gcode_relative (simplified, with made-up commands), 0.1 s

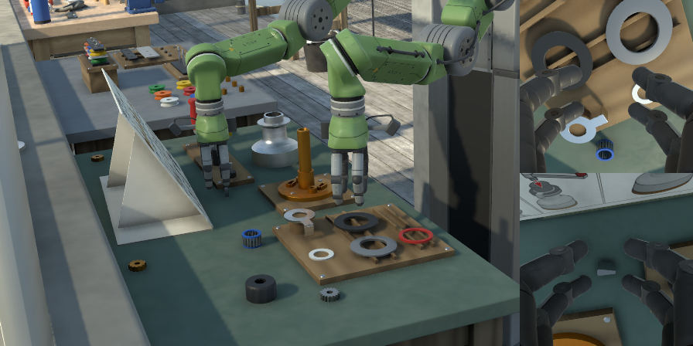R 604 -152 43, 0 0 -100, -51 -86 0, 29, tips 18 -23 147, 18 23 146, -18 22 146, -18 -22 146. L 581 252 110, 0 0 -100, 77 64 0, 42, tips 18 29 147, 18 -29 147, -18 -29 147, -18 29 147. Base. Camera 1571 1319 686, -56 -76 -34, -79 61 -7

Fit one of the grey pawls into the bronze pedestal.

T1 G91 G1 X0.2 Y0.1 Z-5.5 A0.0 B0.0 C0.0 S29.5
T2 G91 G1 X0.0 Y0.0 Z0.0 A0.0 B0.0 C0.0 S42.6
